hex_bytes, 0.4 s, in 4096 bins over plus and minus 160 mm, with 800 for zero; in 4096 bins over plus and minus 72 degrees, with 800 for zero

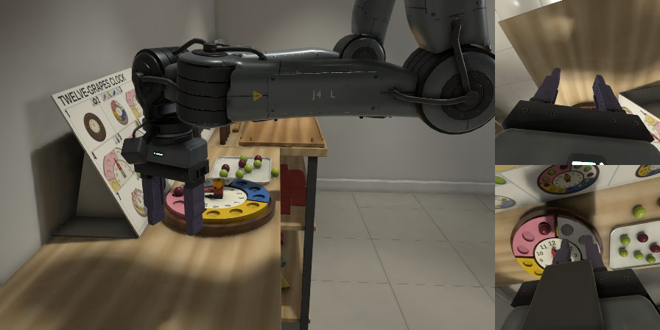R -124 314 925, 0 100 0, 7 0 100, 29. L -107 280 563, 0 100 0, -88 0 47, 59. Base. Camera 403, 0 33 94, 100 0 0

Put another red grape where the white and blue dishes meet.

65ACBB801800800800AFD8008008008008008005E9800800800
